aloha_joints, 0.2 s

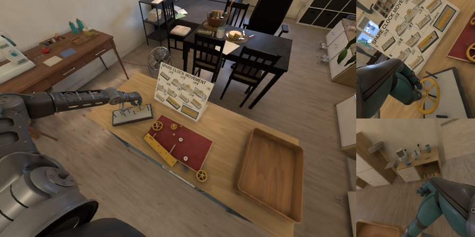R joints -56 10 68 144 54 -58 86, 254 -553 293, 78 25 -57, 9 -95 -29, 96, tips 15 -12 123, 21 106 124, 4 106 125, -13 107 122. L joints 5 91 -38 94 69 -16 2, 476 587 115, 10 24 -97, -97 25 -4, 3, tips 15 -36 124, 24 -53 125, 6 -53 125, -10 -43 56. Torso joints 418. Base. Head 36 59. Camera 215 40 787, 42 31 -85, 59 -81 0
[0.079, 1.583, -0.666, 1.642, 1.200, -0.278, 0.039, 0.03, 0.015, -0.036, 0.124, 0.024, -0.053, 0.125, 0.006, -0.053, 0.125, -0.010, -0.043, 0.056, -0.974, 0.183, 1.192, 2.510, 0.948, -1.011, 1.507, 1.00, 0.015, -0.012, 0.123, 0.021, 0.106, 0.124, 0.004, 0.106, 0.125, -0.013, 0.107, 0.122, 0.418, 0.000, 0.000, 0.000, 0.629, 1.024]

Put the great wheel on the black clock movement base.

[0.079, 1.575, -0.666, 1.636, 1.196, -0.277, 0.036, 0.00, 0.016, -0.045, 0.121, 0.022, -0.047, 0.123, 0.006, -0.048, 0.123, -0.010, -0.043, 0.056, -0.974, 0.182, 1.191, 2.510, 0.948, -1.011, 1.507, 1.00, 0.015, -0.012, 0.123, 0.021, 0.106, 0.124, 0.004, 0.106, 0.125, -0.013, 0.107, 0.122, 0.418, 0.000, 0.000, 0.000, 0.628, 1.024]
